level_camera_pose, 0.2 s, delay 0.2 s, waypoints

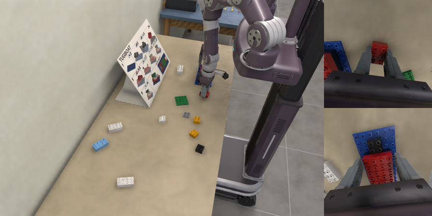R 280 903 1257, 0 100 -1, 97 0 -25, 72. L 246 928 1048, 1 100 0, -47 0 -88, 31. Base. Camera 954, 1 71 71, 100 -2 0
R570726564500600499597500475072 L561732512501600500453500412031 B500500500

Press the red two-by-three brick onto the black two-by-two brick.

R569720566501600500597499476072 L562726514500600499452499412019
